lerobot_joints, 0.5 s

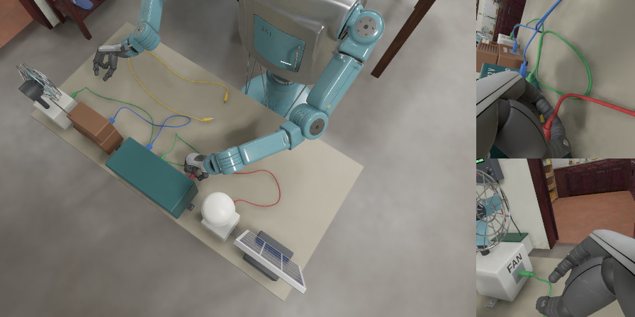R joints 32 59 -27 115 2 -85 143, 582 -455 867, 79 0 -61, 0 -100 0, 12, tips 15 28 124, 15 67 126, 7 44 74. L joints 67 4 -39 55 59 -63 -77, 679 17 784, 44 -2 -90, 4 100 0, 0, tips 19 -40 106, 20 -49 107, 7 -45 63. Torso joints 204. Base. Camera 858 312 1841, -29 -18 -94, -57 82 1
{"right_j1.pos": 32.1, "right_j2.pos": 58.8, "right_j3.pos": -27.4, "right_j4.pos": 115.0, "right_j5.pos": 1.7, "right_j6.pos": -84.6, "right_j7.pos": 142.6, "right_grip.pos": 13, "right_thumb_x.pos": 14.8, "right_thumb_y.pos": 28.1, "right_thumb_z.pos": 124.3, "right_index_x.pos": 15.1, "right_index_y.pos": 66.6, "right_index_z.pos": 125.9, "right_middle_x.pos": 6.7, "right_middle_y.pos": 43.8, "right_middle_z.pos": 73.8, "left_j1.pos": 67.5, "left_j2.pos": 3.9, "left_j3.pos": -38.8, "left_j4.pos": 54.7, "left_j5.pos": 59.0, "left_j6.pos": -62.9, "left_j7.pos": -77.0, "left_grip.pos": 0, "left_thumb_x.pos": 19.1, "left_thumb_y.pos": -40.0, "left_thumb_z.pos": 105.7, "left_index_x.pos": 19.7, "left_index_y.pos": -49.2, "left_index_z.pos": 106.7, "left_middle_x.pos": 6.8, "left_middle_y.pos": -45.0, "left_middle_z.pos": 62.7, "t1.pos": 203.6, "forward.pos": 0.0, "left.pos": 0.0, "turn_left.pos": 0.0}

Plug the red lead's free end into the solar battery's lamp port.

{"right_j1.pos": 32.0, "right_j2.pos": 58.8, "right_j3.pos": -27.4, "right_j4.pos": 115.0, "right_j5.pos": 1.7, "right_j6.pos": -84.6, "right_j7.pos": 142.6, "right_grip.pos": 13, "right_thumb_x.pos": 14.3, "right_thumb_y.pos": 28.3, "right_thumb_z.pos": 124.5, "right_index_x.pos": 14.9, "right_index_y.pos": 67.0, "right_index_z.pos": 125.9, "right_middle_x.pos": 6.6, "right_middle_y.pos": 43.9, "right_middle_z.pos": 74.0, "left_j1.pos": 67.4, "left_j2.pos": 4.0, "left_j3.pos": -38.8, "left_j4.pos": 55.2, "left_j5.pos": 58.8, "left_j6.pos": -63.0, "left_j7.pos": -76.7, "left_grip.pos": 13, "left_thumb_x.pos": 17.8, "left_thumb_y.pos": -28.1, "left_thumb_z.pos": 107.2, "left_index_x.pos": 17.4, "left_index_y.pos": -66.2, "left_index_z.pos": 108.2, "left_middle_x.pos": 5.8, "left_middle_y.pos": -44.3, "left_middle_z.pos": 69.6, "t1.pos": 203.6, "forward.pos": 0.1, "left.pos": 0.1, "turn_left.pos": 0.0}
